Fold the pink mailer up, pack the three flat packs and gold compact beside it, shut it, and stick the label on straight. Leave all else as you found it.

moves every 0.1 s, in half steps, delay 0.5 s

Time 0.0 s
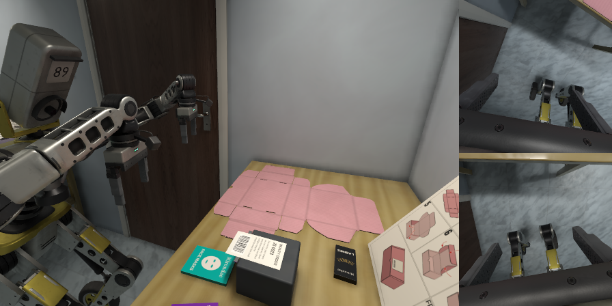C520 R435574379500600500488500401110e407545317 L456564470500600500488500401110e411541517

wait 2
L497504493496500501500
L490512484487498504500
L484518475481496507500e487510516
L477522466472492510500e483508520
L468524455466488513500e478512525
L460522445459484520500e476516527
L451516436451480527500e471520530
L444504431444474534500e467524533
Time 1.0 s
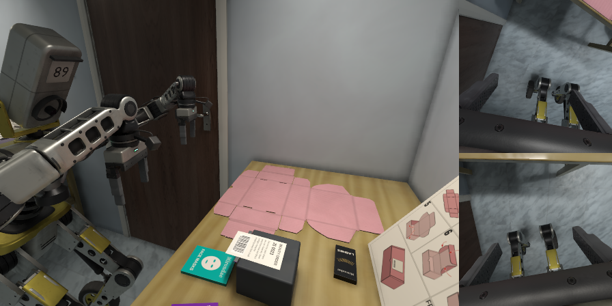C520 R435574379500600500488500401110e407545317 L454566468498600494489494401110e411542517

L440492428441468542500e460526536
L444476431440462552500e456526536
L451460436438456559500e452524533
L466446446437450569500e449526533
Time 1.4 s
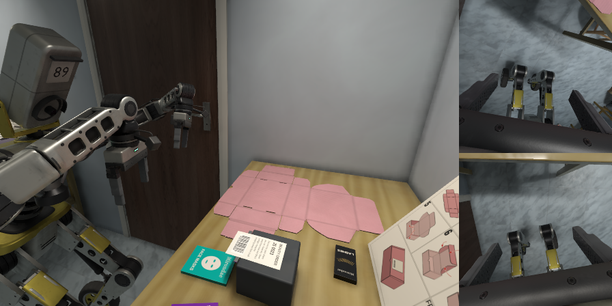C520 R435574379500600500488500401110e407545317 L447571457489594467501467406110e406545522

L482438459440446578500e447528530
L502438476443446584500e445530528
L519444493446446587500e444530526
L535456509450448590500e442526522
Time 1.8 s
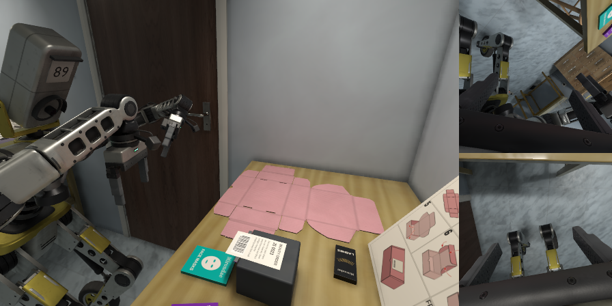C520 R435574379500600500488500401110e407545317 L435568442476564427539438432110e398550529

L543474521454452590500
L548496530458456589500
L547512535463458585500
L541524539468464578500
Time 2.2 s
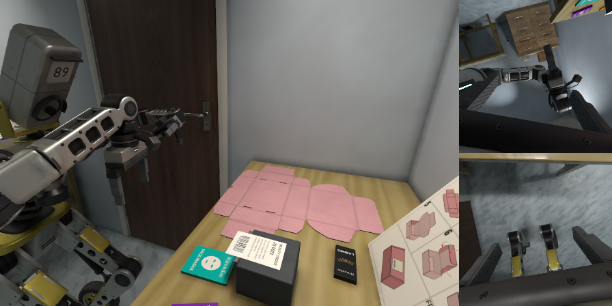C520 R435574379500600500488500401110e407545317 L433555435488515402589457483110e387555536

L531534535473470569500
L524538530477476559500
L515536524481480548500e471512502
L509528518486486536500e478514499
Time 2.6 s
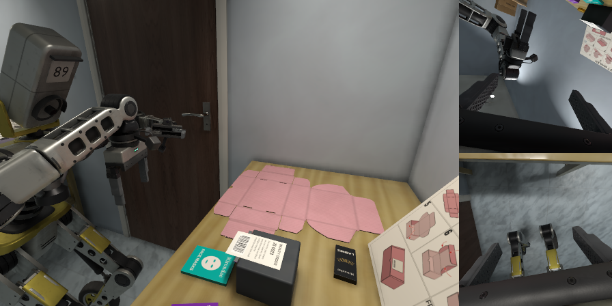C520 R435574379500600500488500401110e407544317 L442551440525486404595523521110e375560540

L504518511492492523500
L501508504
hold
L502500500500500500500
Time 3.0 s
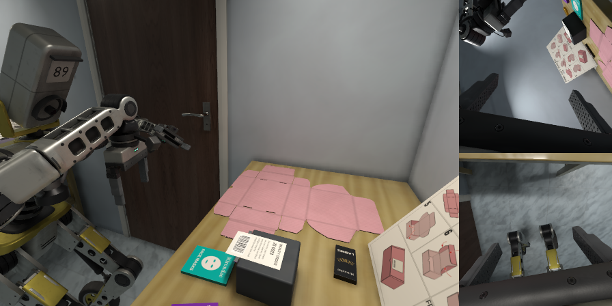C520 R435574379500600500488500401110e407544317 L448559447552487415566569530110e367562541

hold
hold
hold
L506500501499498506500
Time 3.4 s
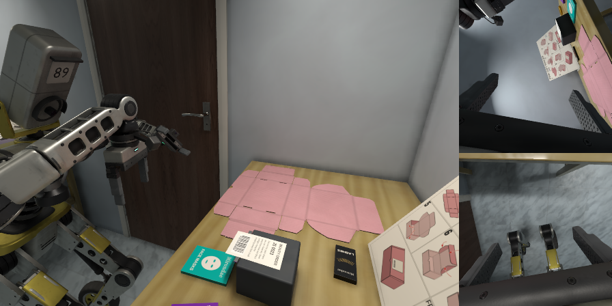C520 R435574379500600500488500401110e407545318 L449562449558490419554579529110e363564541

L516500502496496514500
L526502504490492523500
L535502507487488532500
L543502509484486540500
L549504511481482548500
L551506514476478555500
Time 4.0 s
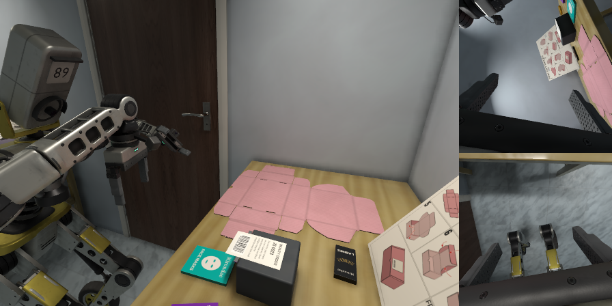C520 R435574379500600500488500401110e407545318 L450562449558491419552580529110e364564541

L551508514471474560500
L551508514468470564500
L547510513466466568500e543478486
L538512514463462571500e543472486
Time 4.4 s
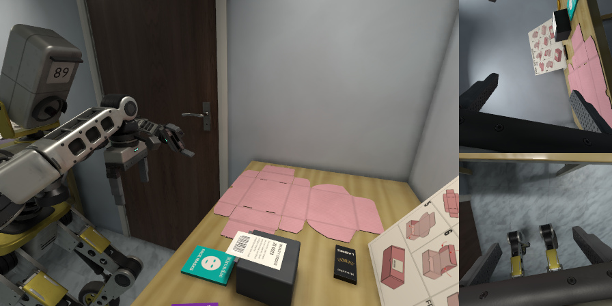C520 R435574379500600500488500401110e407545318 L457562450566498425531592524110e368563541

L528512512461458571500e543470484
L517514509461456571500
L505514507463452571500
L493512505465448570500
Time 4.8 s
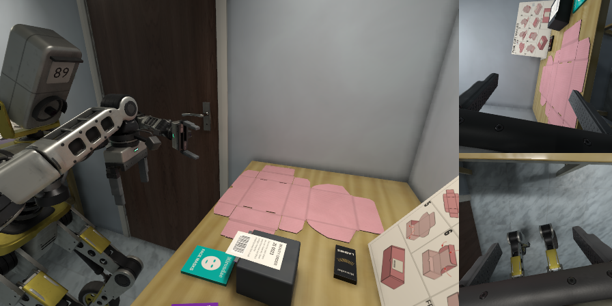C520 R435574379500600500488500401110e407545318 L468564453576515437485599505110e376561539

L483508504470446566500
L473506504475446561500
L463504503479446558500
L457498502482448552500
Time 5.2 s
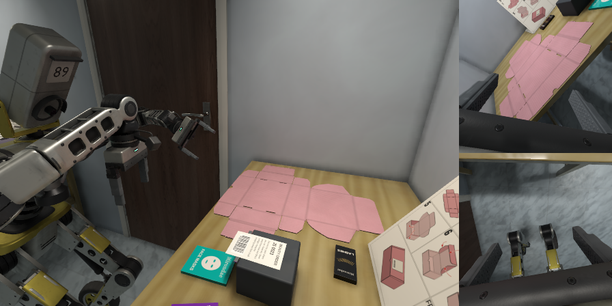C520 R435574379500600500488500401110e407545317 L474567455578540452442574467110e385555536

L453496503489450545500
L453492505494454540500
L455490505497458534500
L457490504500464528500
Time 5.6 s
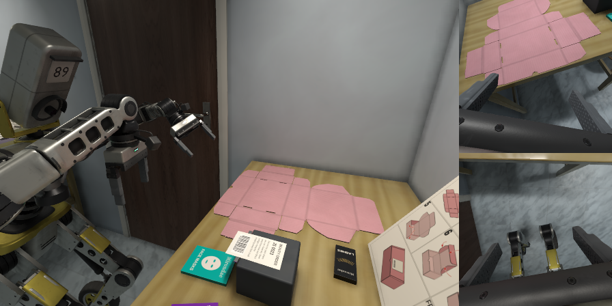C520 R435574379500600500488500401110e407545317 L471569456567567469436531429110e394548531

L463488505503470523500
L471490504503476519500e514490486
L479492503502482512500
L488496502501490506500
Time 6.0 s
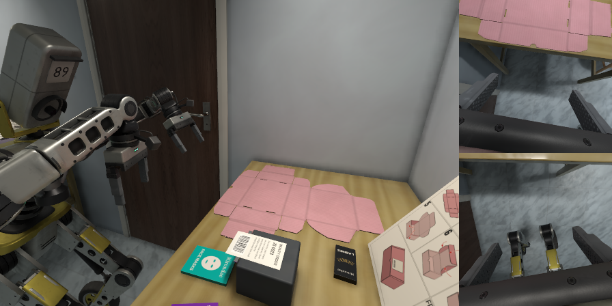C520 R435574379500600500488500401110e407545317 L461568457550585483461504408110e399542526

L494498501502496502500
hold
hold
L500500500
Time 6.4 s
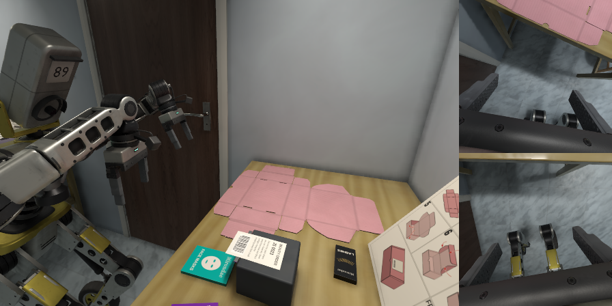C520 R435574379500600500488500401110e407545317 L453565458537593494483500401110e402537523

R500494500 L500494500
R500484500e500484500 L500484500e500486500
R500470500e500468500 L500468500e500470500
R500456500e500458500 L500456500e500460500
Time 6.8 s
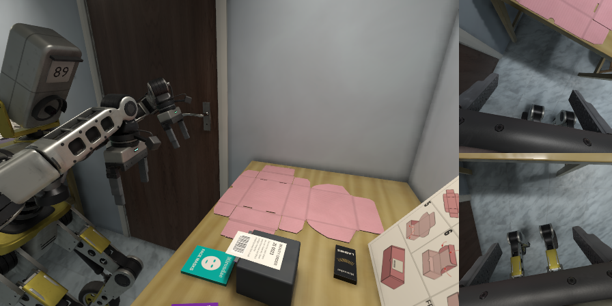C520 R435574379500600500488500401110e407545317 L451565458534594496488500401110e403537522

R500450500e500456502 L500450500e500456498
R500454500e500458502 L500454500e500458498
R500462500e500462500 L500462500e500462500
R500464500e500462500 L500464500e500464500
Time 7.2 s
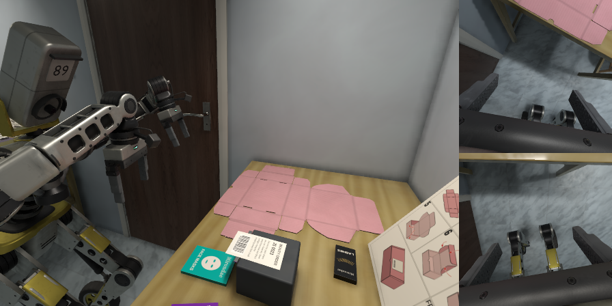C520 R435571379500600500488500401110e407543318 L451562458534594496488500401110e403535522

R500464500e500464500 L500466500e500464502
R500464500e500464500 L500464500e500462502
R500462500e500460500 L500460500e500460500
R500462500e500460500 L500462500e500462500
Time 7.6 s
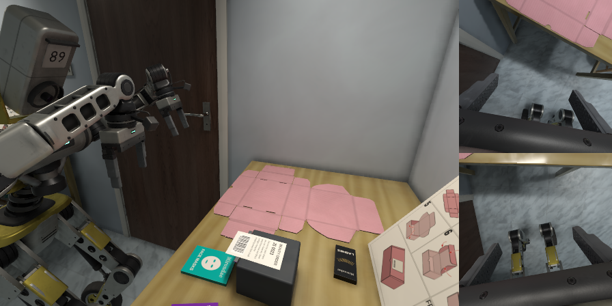C520 R435561379500600500488500401110e407534318 L451552458534594496488500401110e403526521

R500460500e500462500 L500462500e500462500
R500462500e500462500 L500462500e500462500
R500468500e500464500 L500466500e500464502
R500478500e500472498 L500478500e499470504
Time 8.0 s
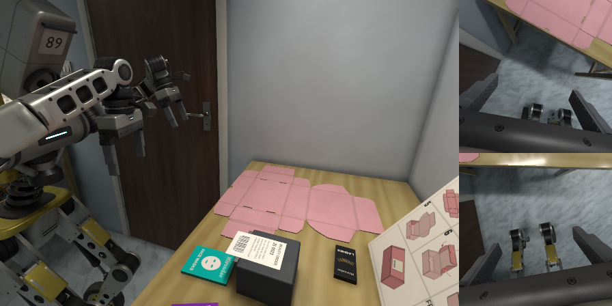C520 R435553379500600500488500401110e407526318 L451544458534594496488500401110e403518521

hold
hold
hold
hold
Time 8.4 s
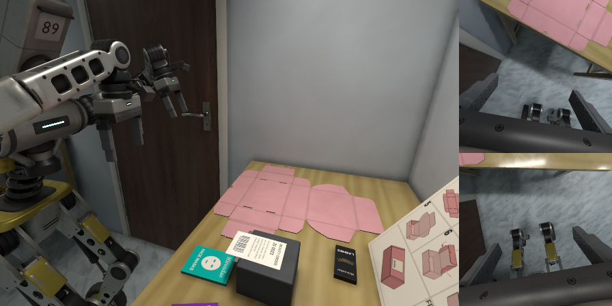C520 R435546379500600500488500401110e407518318 L451537458534594496488500401110e403510521

hold
B501500500
B508500500
B519500501
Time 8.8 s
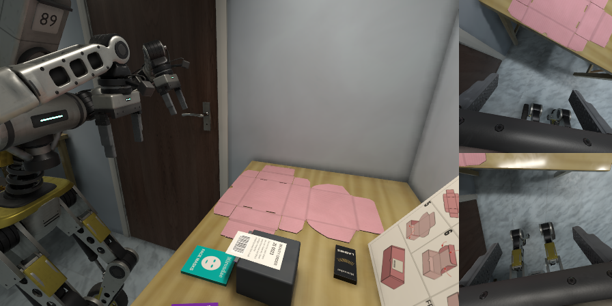C520 R435543379500600500488500401110e407514317 L451535458534594496488500401110e403506522

B532500501
B543500501
B551500502
B558500502
B563500502
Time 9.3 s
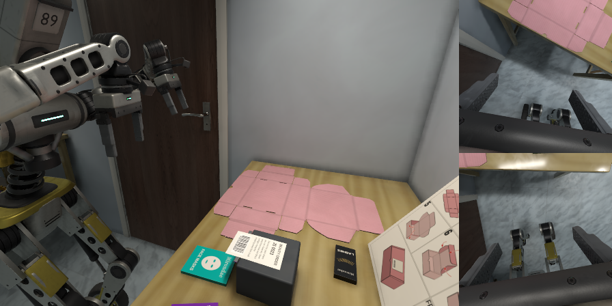C520 R437543379500600500488500401110e408514317 L453534458534594496488500401110e404506522

B566500502
B566500502
B563500502
B558500502
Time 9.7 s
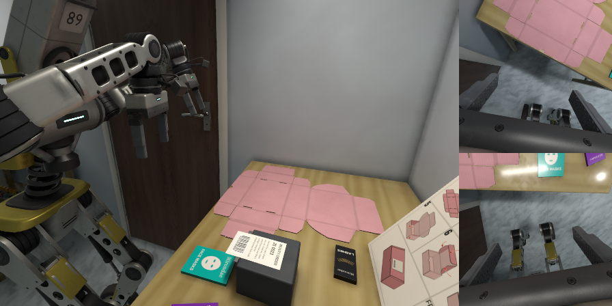C520 R456543377500600500489500401110e426514316 L472534456534594496489500401110e421506520

B551500502
B543501502
B532501501
B521500501
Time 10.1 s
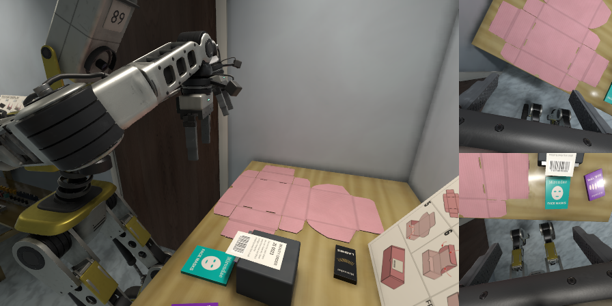C520 R481543375500600500489500401110e454514313 L496534454534594497489500401110e448506517

B509499500
hold
hold
hold
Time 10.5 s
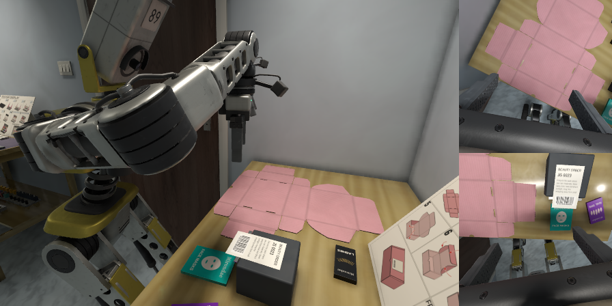C520 R506543373500600500490500401110e477514311 L521535452534594497490500401110e470506515

hold
hold
hold
R494528538500480500494e507488517 L513540492503516507493
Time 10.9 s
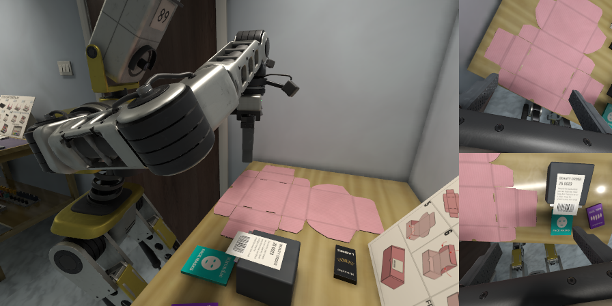C520 R509543372500600500490500401110e483514310 L524534452534594497490500401110e475506515

R491558575498460500488e518480541 L529580482506530513486
R490572592496450497500e528494557 L536598479508536515500
R491570590498450498495e533514564 L536594479508538513493
R487568587498450500500 L534594479508538513500
R489568589498450500494 L534594479508538515493
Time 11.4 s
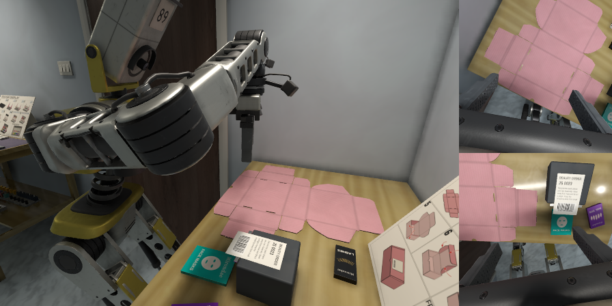C520 R509543372500600500490500401110e482514310 L524534452534594497490500401110e475506515

R489570589500450498500 L534596479508536515500
R489570589500452498494 L534594479508536513493
R489568589498452498500 L534594479508536513500e539530455
R489568589498450498494 L533594481508536513495e538530451
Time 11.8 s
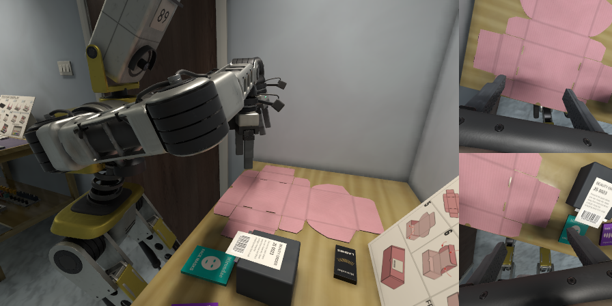C520 R507557390501600498523498403093e488513322 L531553448523597495465503406089e481512511

R489568589500450498500 L529592482506532511500
R489570587500452498495 L522592485505524509500
R492574582498456498500 L513588494503514505500
R494578570498460498500 L505580497
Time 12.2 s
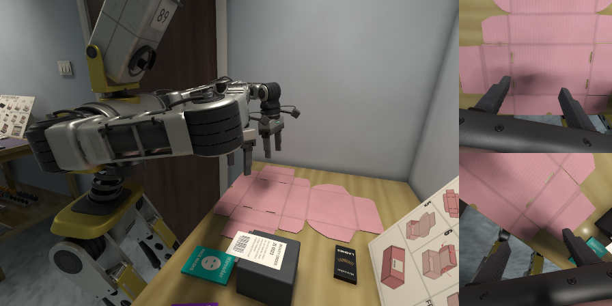C520 R504572409502600498556497417081e494520339 L538573443510599496441503419075e490520504

R497578544500474498500 L500554500
R504572517 L500530500
R504546501500498500500 L500516500
R502516498 L500516500
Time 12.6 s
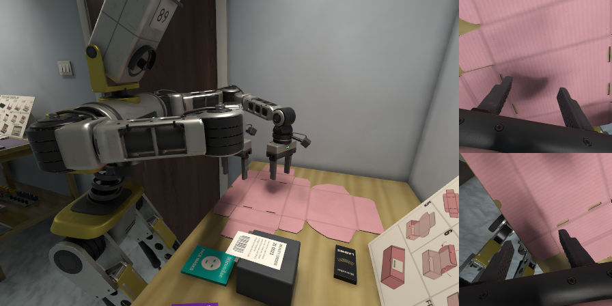C520 R502587428504600498582495443070e495528357 L544594439500600500424500435070e498528494

L500518500e500502498
R502500500 L500524500500500500500e503504494
L500526500
hold
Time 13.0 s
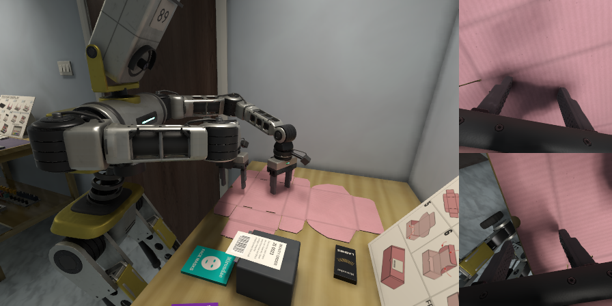C520 R501603438506600498592494461070e492536368 L545606439500600500422500437070e499534492

hold
hold
hold
R504500501
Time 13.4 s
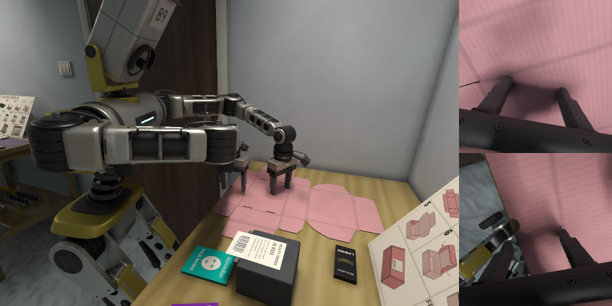C520 R501605438506600497592494461070e492537369 L545607439500600500422500437070e499534492

R506502501
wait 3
R504510499
R509518497
R517514493
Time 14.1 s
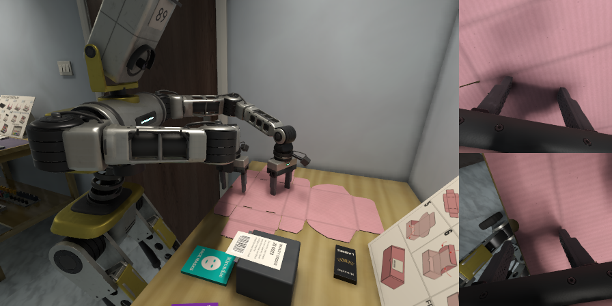C520 R501605438506600497592494461070e492538369 L545607439500600500422500437070e499534491

R522506491
R522502491
R524502491
R524494491
R524484491
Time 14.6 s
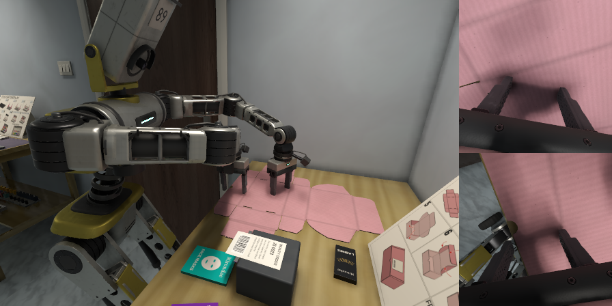C520 R502607438506600498592494461070e492539369 L545607439500600500422500437070e499534491

R522476491
R522470491
R502492498
R495510505
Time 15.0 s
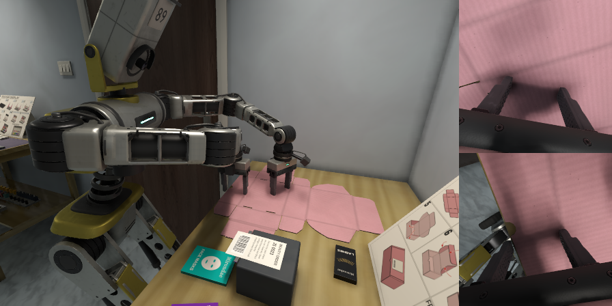C520 R502607438505600498592495462072e492539368 L545607439500600500422500437070e499534491

R489520506
R487522506
R493516503
R504510499
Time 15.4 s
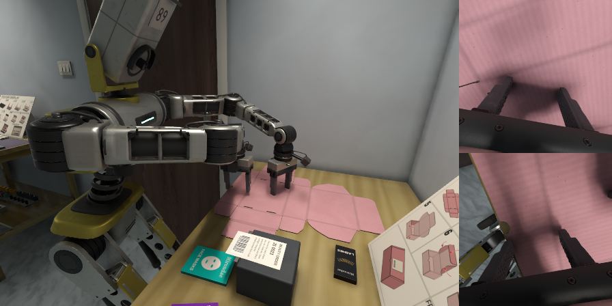C520 R505603436506600497592494461070e493537367 L545607439500600500422500437070e499534491

R515506496
R521504493
R522496491
R517486493
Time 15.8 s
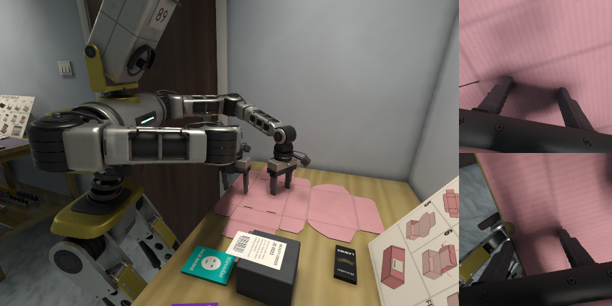C520 R502606437506600498592494461070e492538368 L545607439500600500422500437070e499534491

R515476494
R517472494
R519470495
R523466493
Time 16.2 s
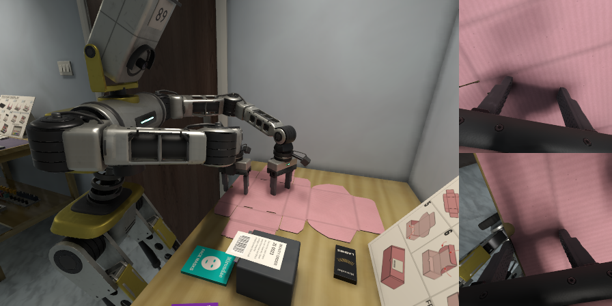C520 R503607437505600498592495461071e492539368 L545607439500600500422500437070e499534491

R526464490499506494500
R529466484498510488500
R534470477500510486500
R541474470504510484490
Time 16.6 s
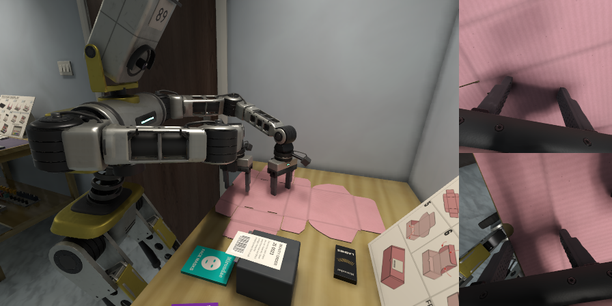C520 R504603436505600498592495462071e493536367 L545607439501600499422500437070e499534491

R548484463507514483500
R551494459509518481487
R547508459513516478500
R540518460516514476491
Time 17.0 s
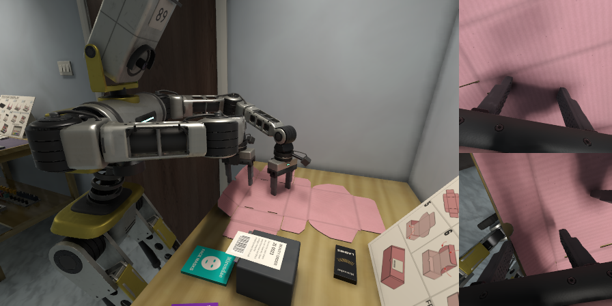C520 R507596435508600497591492459072e493532366 L545607439501600499422500437070e499534491

R536528465516510476500
R532536473513506480497
R527538480511502483500
R520540485506500487500
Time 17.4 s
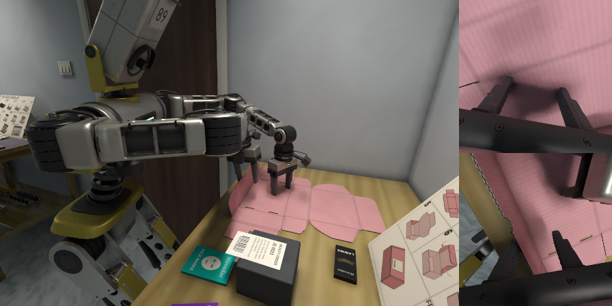C520 R515592429519598502586484451051e495529357 L545607439501600499422500437070e499534491

R516546488
R516554488
R516556488
hold
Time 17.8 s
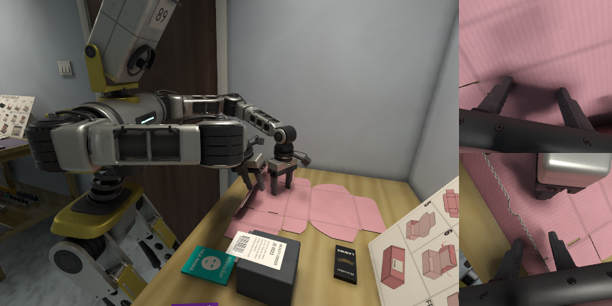C520 R521596422535593512579477443040e495531346 L545607439501600499422500437070e499534491

hold
hold
hold
hold
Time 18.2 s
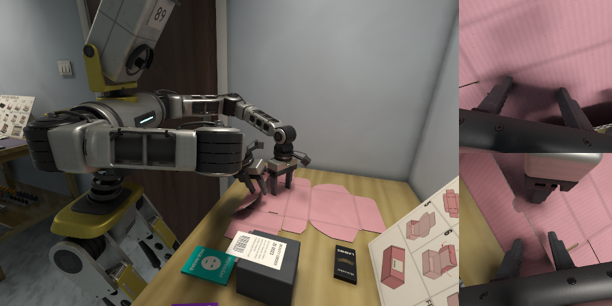C520 R523599422541590517578476442039e495533343 L545607439501600499422500437070e499534491

hold
hold
hold
hold
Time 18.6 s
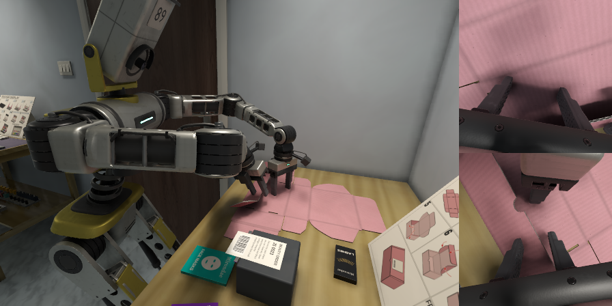C520 R524599421540590517578476442039e495533343 L545607439501600499422500437070e499534491

hold
hold
hold
hold
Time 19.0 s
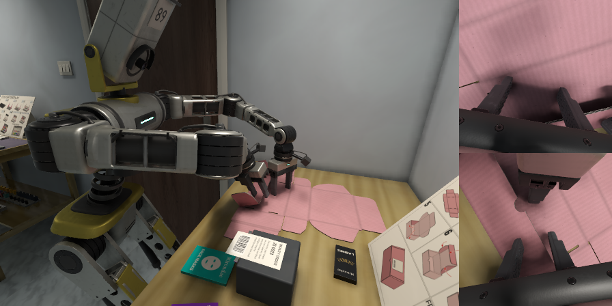C520 R525601421540590516578476442038e495534343 L545607439501600499422500437070e499534491

hold
hold
hold
hold
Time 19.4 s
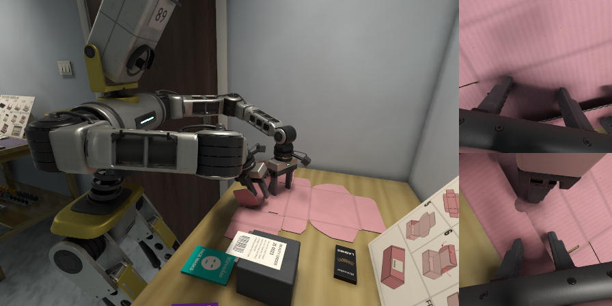C520 R525601421541590516577475442039e495534343 L545607439501600499422500437070e499534491

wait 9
R502508488497506508500
R496486485498514514500
R481470489498526524500
R462462496499536530500
R447468504501540535500
R441474505501542535500
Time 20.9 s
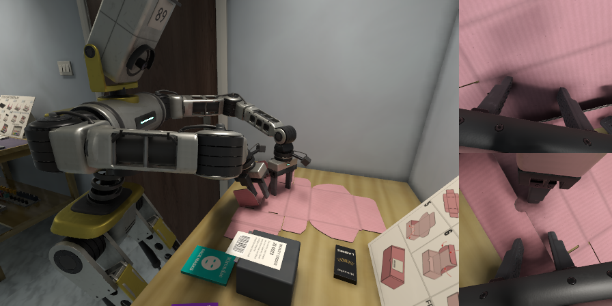C520 R525601421541590516577475442039e495534343 L545607439501600499422500437070e499534491

R446464498503550531500
R455452489507558523483
R459470490508558515500
R460498498510554512479
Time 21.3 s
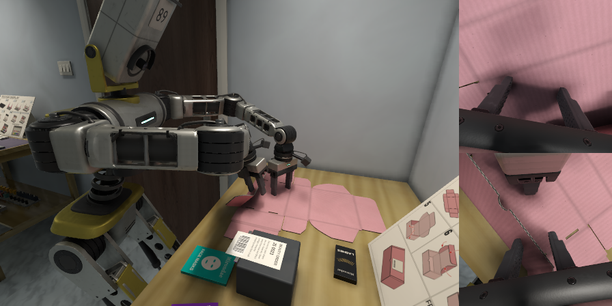C520 R520595419528596510569488429040e495531343 L545607439501600499422500437070e499534491

R459514502511550510500
R462520500507550505494
R465538493500550500500
R470556483491548493500
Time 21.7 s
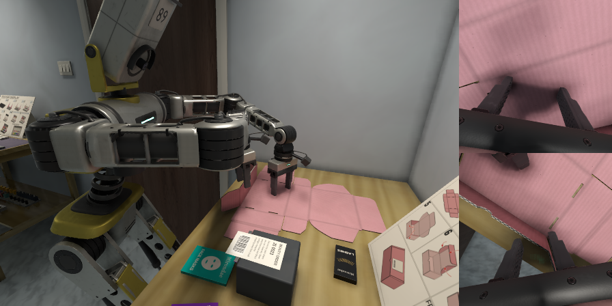C520 R508587419509599507540502408029e495529343 L545607439501600499422500437070e499534491

R477572478484544487500
R484574471480540485500
R502552450492524489500
R521522430505506493500
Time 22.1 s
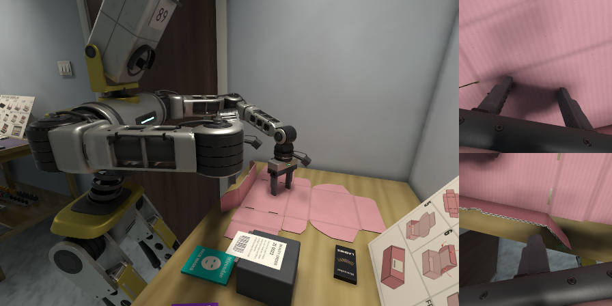C520 R499588418507599511502510401000e495531340 L545607439501600499422500437070e499534491

R546504434517498496500
R563498455521496497500
R576496481522496503500
R578494504523498510500
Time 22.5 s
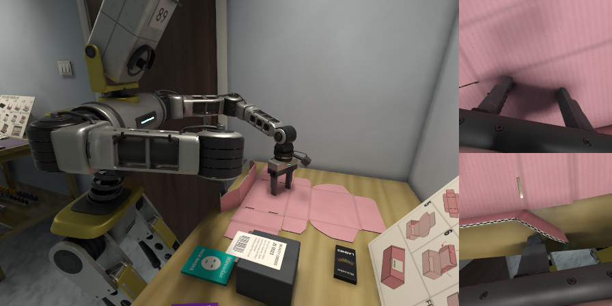C520 R493602413517599497470502405000e495535345 L545607439501600499422500437070e499534491

R572492531518500517500
R559492553511500522500
R537492564507500521500
R517494561504500517500
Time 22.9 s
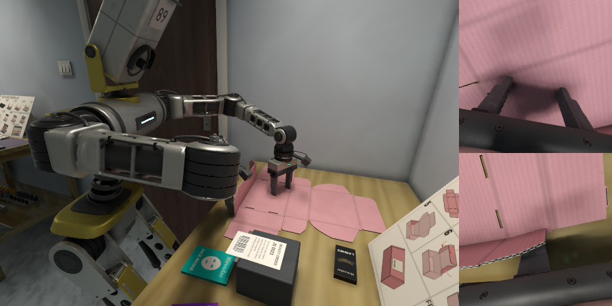C520 R502604401521598506468512406000e492535327 L545607439501600499422500437070e499534491

R500494557498500512500
R488496553496500512500
R481498544495500507500
R479502531
